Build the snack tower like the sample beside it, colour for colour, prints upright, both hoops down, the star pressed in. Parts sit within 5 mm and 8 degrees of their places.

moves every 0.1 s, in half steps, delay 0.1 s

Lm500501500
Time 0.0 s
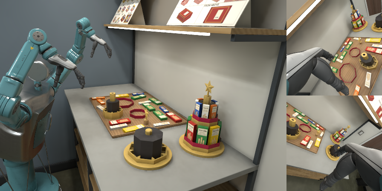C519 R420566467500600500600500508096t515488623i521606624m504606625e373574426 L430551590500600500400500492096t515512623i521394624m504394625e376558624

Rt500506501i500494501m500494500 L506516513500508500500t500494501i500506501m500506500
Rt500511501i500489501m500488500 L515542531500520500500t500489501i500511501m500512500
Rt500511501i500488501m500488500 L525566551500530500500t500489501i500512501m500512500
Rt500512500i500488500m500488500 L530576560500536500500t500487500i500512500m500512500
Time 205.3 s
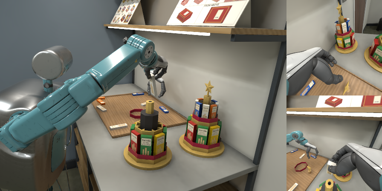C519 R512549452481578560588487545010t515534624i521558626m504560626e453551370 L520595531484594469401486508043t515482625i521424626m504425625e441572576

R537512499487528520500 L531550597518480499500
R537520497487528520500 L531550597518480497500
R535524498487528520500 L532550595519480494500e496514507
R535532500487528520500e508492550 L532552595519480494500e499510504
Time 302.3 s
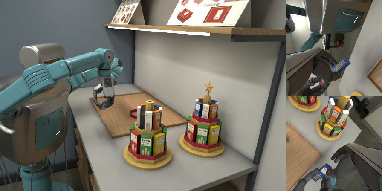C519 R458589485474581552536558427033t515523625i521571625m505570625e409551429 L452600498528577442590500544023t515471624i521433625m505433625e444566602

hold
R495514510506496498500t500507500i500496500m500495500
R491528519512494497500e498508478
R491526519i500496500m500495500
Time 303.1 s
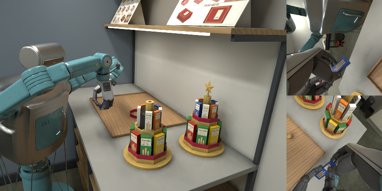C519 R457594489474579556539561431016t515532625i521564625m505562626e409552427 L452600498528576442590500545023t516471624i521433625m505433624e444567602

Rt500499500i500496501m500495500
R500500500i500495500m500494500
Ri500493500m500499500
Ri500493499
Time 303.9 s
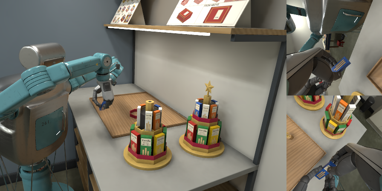C519 R457594489474579556539561431011t515530625i521556626m505557626e409552427 L452600498528576442590500545023t516471624i521433625m505433624e444567602

Rt501513496i500493497m500496498 L502496499t500501500i500499500m500499500
R500498500i500492497 L500496500t500501500i500498500m500498500
R505492490499498498500m500496498 L495492506t500502500i500497500m500498500
R515482473500494494500 L492482515t500502500i500497500m500497500
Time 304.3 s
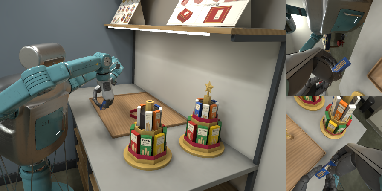C519 R457594488474579555540561431009t515532625i522556626m504556625e409552427 L452599498528576442589500545027t515474624i521432625m505432624e444567602

R522474462500488487500 L488472524t500508500i500493500m500494500
R524476462500480479500 L485466527i500495500
R523480466500476473500 L485464527m499496500
R522484468500474471500 L486466525i500498501m499498501
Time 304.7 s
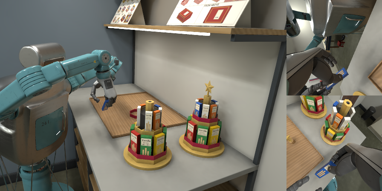C519 R462589481477582553553556436009t515532625i522556626m504556625e407551423 L449593503529576442589500545040t515480624i521426625m505426625e441566606

R522486468500474473500 L490470522
R522488468500472473500 L489474520502500499500
R523488470498472473500 L494480514
R521486471498472473500
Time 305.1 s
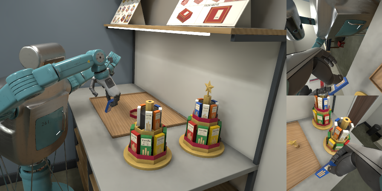C519 R466586474484586549575543449009t515532625i522556626m504556625e404552415 L447587507529577443589500545043t515482624i521424626m504425625e439566609

R521488473496472474500e485506469
R523488470496474474500 L500500500
R521486471496472474500
R521488471496472474500
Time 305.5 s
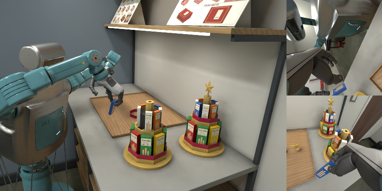C519 R471584468492589544590525465009t515532625i522556626m504556625e401554408 L447586508529577443589500545043t515482624i521424626m504425625e438566609

R523488470495472474500
R523488470495472476500
R523488470493470477500
R521488471493470477500
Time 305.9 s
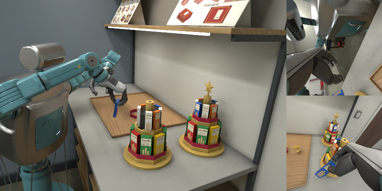C519 R476581462499592540599507485009t515532625i522556626m504556625e399558402 L447586508529577443589500545043t515482624i521424626m504425625e438566609

R521488471493470477500
R521486471491470478500
R523488470491470478500
R521488471489470478500e500512492
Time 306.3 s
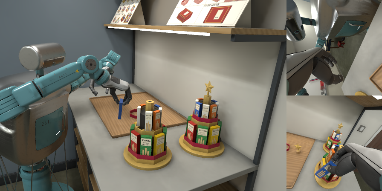C519 R481578455506594535599491507009t515532625i522556626m504556625e398563398 L447586508529577443589500545043t515482624i521424626m504425625e438566609

R521488471489470478500
R521488471489470478500
R523490470489470478500
R523488472487470479500
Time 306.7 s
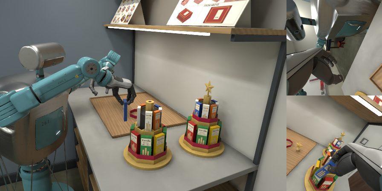C519 R486576449514594530593477529009t515532625i522556626m504556625e398566396 L447586508529577443589500545043t515482624i521424626m504425625e438566609

R522488475486470481500
R522492475486470481500
R525494478487472483500
R527498484487476485500
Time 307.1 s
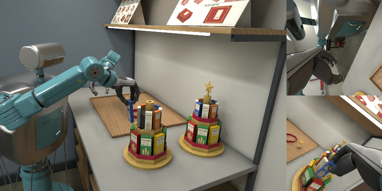C519 R491574443522594525580468551009t515532625i522556626m504556625e401570398 L447586508529577443589500545043t515482624i521424626m504425625e438566609

R526504496490482488500
R528514510494490493500
R525516514
R513508509
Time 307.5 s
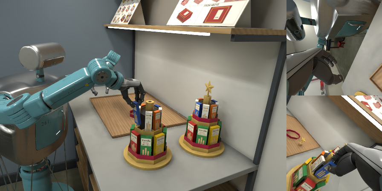C519 R496576443525594522572467561009t515532625i522556626m504556625e406571403 L447586508529577443589500545043t515482624i521424626m504425625e438566609

hold
hold
R500500500
R502500501
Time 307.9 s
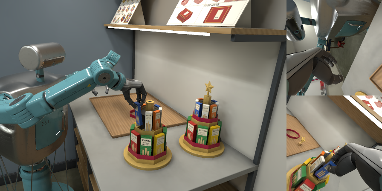C519 R497576443525594522572467561009t515532625i522556626m504556625e407571405 L447586508529577443589500545043t515482624i521424626m504425625e438566609

R509500503495498506500
R515502508493494511500
R514512513494494508500
R509520510
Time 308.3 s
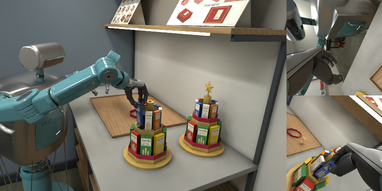C519 R499577445520596519572472564009t515532625i522556626m504556625e410569410 L447586508529577443589500545043t515482624i521424626m504425625e438566609

R504514501498500501500
hold
R501500502
hold
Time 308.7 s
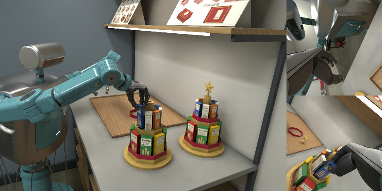C519 R500579445520596518571473565009t515532625i522556626m504556625e412569412 L447586508529577443589500545043t515482624i521424626m504425625e438566609

hold
R500500500501500502500
R500502500
R501504502
R500506500
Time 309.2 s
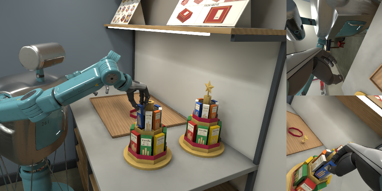C519 R500579445519596519572473565009t515532625i522556626m504556625e412569413 L447586508529577443589500545043t515482624i521424626m504425625e438566609

R500512500
R500516500
R500512500
hold
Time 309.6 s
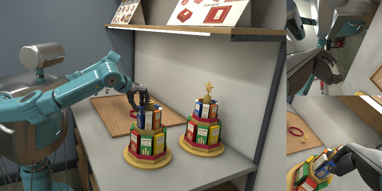C519 R500582445519596519572474565009t515532625i522556626m504556625e412571411 L447586508529577443589500545043t515482624i521424626m504425625e438566609

hold
R500508500
R499516498
R499518498
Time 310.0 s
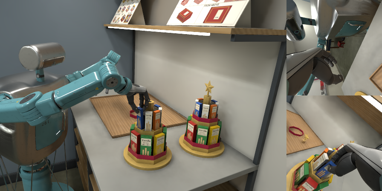C519 R500583445519596519572473565009t515532625i522556626m504556625e411572411 L447586508529577443589500545043t515482624i521424626m504425625e438566609

R500514500
hold
R500502500
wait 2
Rt500506499i499496499m500498500
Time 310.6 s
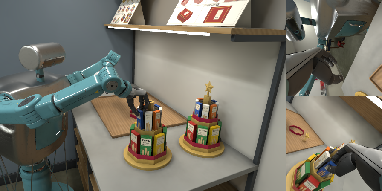C519 R500585445519596519572473565009t515532625i522556625m504556625e411574409 L447586508529577443589500545043t515482624i521424626m504425625e438566609

R499502498t500499500i500499500m500499500
R498502499i500501500m500501500
R497502497t500499500i500502500m500502500
R497498497t500499500i500503500m500503500
R497490497t500498500i500503500m500503500
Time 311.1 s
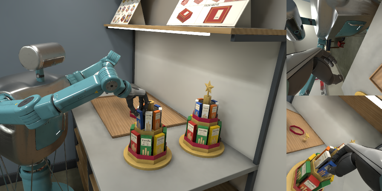C519 R500585445519596519572474565012t515530625i522557626m504557626e411574408 L447586508529577443589500545043t515482624i521424626m504425625e438566609

R492472494t500492500i500510500m500510500e496476501
R489454491t500492500i500512500m500512500
R486446487t500495500
R487448491
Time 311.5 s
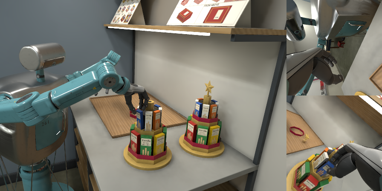C519 R498580443519596519572474564027t515524625i522566626m504566626e410570409 L447586508529577443589500545043t515482624i521424626m504425625e438566609

R492468494
hold
R500500500
hold
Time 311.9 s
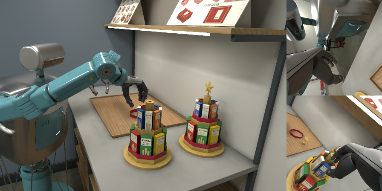C519 R496573442519596519572473565034t514523625i522571626m504571626e409566410 L447586508529577443589500545043t515482624i521424626m504425625e438566609

Ri499499500
R488492503 L487492504
R465480510 L465480510e495508510
R448468515 L449468517e489506514
R441464519 L443464519e486500515
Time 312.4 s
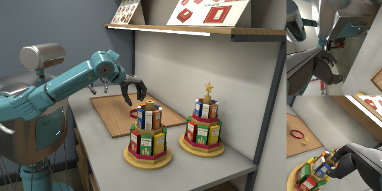C519 R494571443519596519572474565033t514523625i521570626m504571626e408566408 L444585509529577443589500545043t515482624i521424626m504425625e437566610

R455472516 L455472516e489500512
R477486507 L477488507
L496498501
hold
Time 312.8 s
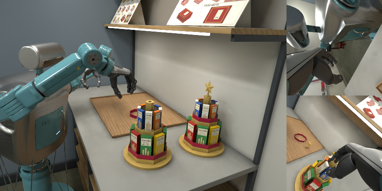C519 R484566446519596518572473565033t514522625i521570626m504571626e402564402 L435579512529577443589499545043t515482624i521424626m504425625e435567612

hold
hold
hold
B502498505
B507492519
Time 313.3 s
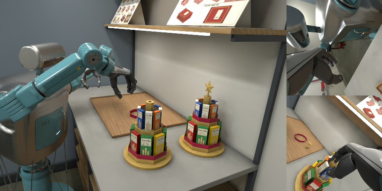C519 R484566446519596519572473565033t514523625i521570626m504571626e402564402 L435579512529577443589500545043t515482624i521424626m504425625e435567612

B514484537
B519478549
B520478551
B517482542
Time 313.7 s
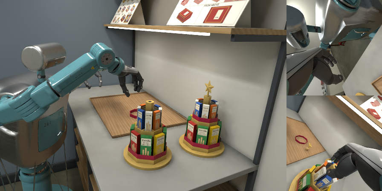C519 R493566453517596520565474571033t514522625i521570626m504571626e416564401 L438579514534577446585500553043t515482624i521424626m504425625e428567614

B510489525
hold
hold
hold
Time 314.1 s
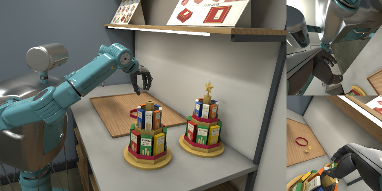C519 R501566460515596522559474577033t514523625i521570626m504571626e428564402 L441579515539577449580500560043t515482624i521424626m504425625e423567614

hold
hold
R500500500
hold
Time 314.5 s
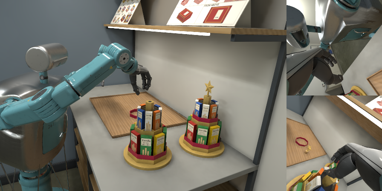C519 R501566460515596522559474576033t514523625i521570626m504571626e428564402 L440579516539577449580500560043t515482624i521424626m504425625e423567615

hold
L511510509497490509500t500494500i500507500m500506500
L522520518494482521500t500489500i500512500m500512500
L530524524493478525500t500496500i500503500m500501500
L530524524493476525500t500492499i499505499m500502499
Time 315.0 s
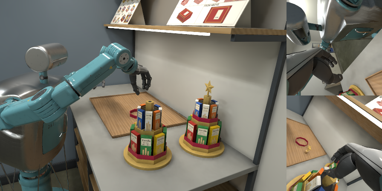C519 R501566460515596522559473576033t514523625i521570626m504571626e428564402 L442581517536578449576507565033t515477624i521430626m504430626e422569616

L530524523493474527500t500499500i500504499m500504499
L530526524493474527500t500497500m500505500
L533526526495472526500t500498500m500504500
L533526526495472526500t500499500i500501500m500499500
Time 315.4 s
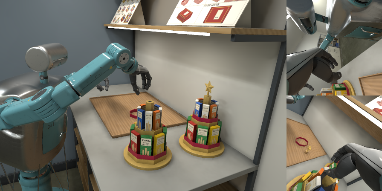C519 R501566460515596522559473576033t514523625i521570626m504571626e428564402 L448586522530582451560523576023t515472624i521435625m504434625e418576620

L532524524495472526500t500495499i500503499m500501499
L532526524495472526500t500501500i500499500m501500500
L530526524497472526500t500498500i500501500m500502500
L531526526497472526500t500495499i500503500m500503500
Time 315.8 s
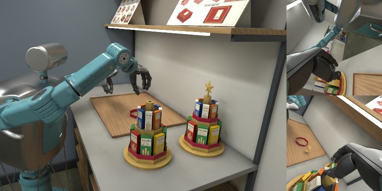C519 R501566460515596522559473576033t514523625i521570626m504571626e428564402 L455592528523586454538536585018t516469624i521438624m504435625e415580623

L532526524499470525500t501492498i499505499m500503499
L532526524499470523500t500501500i500499500m500499500
L530526524499470523500i500497501m500499501
L531526526499470525500t499505502
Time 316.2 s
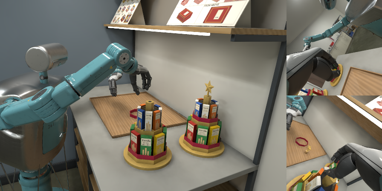C519 R501566460515596522559473576033t514523625i521570626m504571626e428564402 L461598533516589457512542590011t516465623i521440624m504438624e412583624

L533526526501470525500
L532526524501470525500
L532526524500470523500
L531526526502470522500
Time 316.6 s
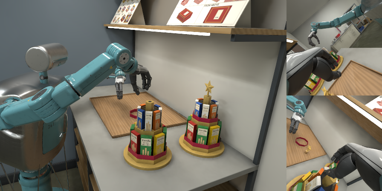C519 R501566460515596522559473576033t514523625i521570626m504571626e428564402 L468603538509591459484541590018t515470624i521437625m504436626e410585625

L530526524505470524500
L532526524505470524500
L532526524504470522500e502494499
L533526526504468522500e502494499
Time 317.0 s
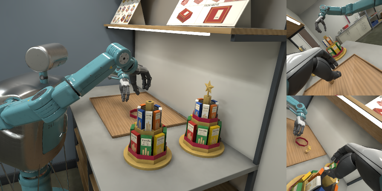C519 R501566460515596522559473576033t514523625i521570626m504571626e428564402 L474609544501593463458534584018t515470625i521437625m504436626e410586625

Re498498501 L530526524504468522500e506492498
L530528524507470523500
L532526524506470521500
L532526524508468521500
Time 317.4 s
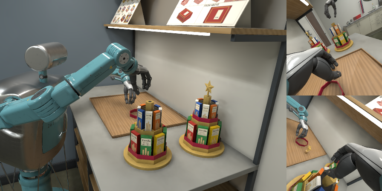C519 R501566460515596522559474576033t514523625i521570626m504571626e428563402 L481615549494594465435523573018t515470625i521437625m504436626e411584625

L530528524508470521500
L530530523508472519500
L527532519507474517500
L522532517506478515500
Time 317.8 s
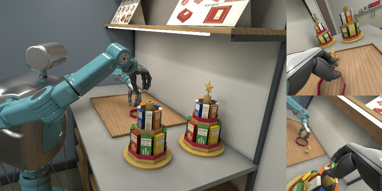C519 R501566460515596522559474576033t514523625i521570626m504571626e428563402 L487621554487594468419508558018t515470625i521437625m504436626e414583623

L512536511505486509500
L506536507503494503500
L502522501
L500508500
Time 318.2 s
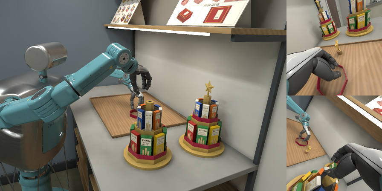C519 R501566460515596522559474576033t514523625i521570626m504571626e428563402 L490628557483594470413500549018t515470625i521437625m504436626e416584622

hold
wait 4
L500498500
hold
hold
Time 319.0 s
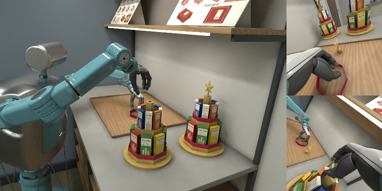C519 R501566460515596522559474576033t514523625i521570626m504571626e428563402 L490629557483594470413500549018t515470625i521437625m504436626e416584623

hold
Rt501507500i500493500m500494500 L497520497
L496538493500498500500e502502501
Rt500507500m500494500 L496542495e502502499
Rt500504499i500497499m500498499 L499534498
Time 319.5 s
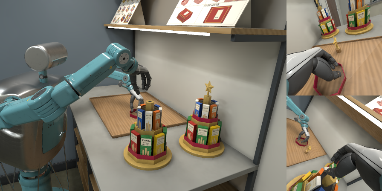C519 R501566460515596522559473576024t515527625i521566626m504567626e428564402 L489633556483594470412500548018t515470625i521437625m504436626e416584623

Rt500501500m500498500 L494520495
L490508488
Ri500501500m500499500 L486500473500496500500
L483500457500494500500
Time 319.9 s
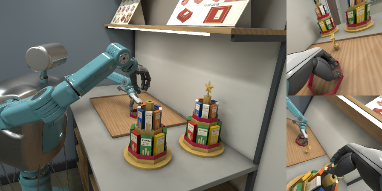C519 R501566460515596522559473576018t515530625i521563625m504564626e428564402 L488637555484594470412500548018t515470625i521437625m504436626e417585623

L477500438500490500500
R498502501500502500500 L472500425500486500500
R491516511503512503500 L468500412500484500500e534474480
R482532522506524505500 L465500402500482500500e546468466
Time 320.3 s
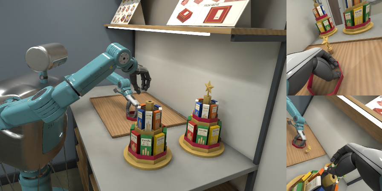C519 R501566460515596522559474576019t515530625i521564625m504564625e428564401 L484637543486594469409500542018t515470625i521437625m504436626e419583621

R476544530506530507500 L464500400500480500500
R473548535508534506500 L466500406498480501500
R470550538509536508500 L470500419498484501500
R470550538509536508500 L475500430498486501500
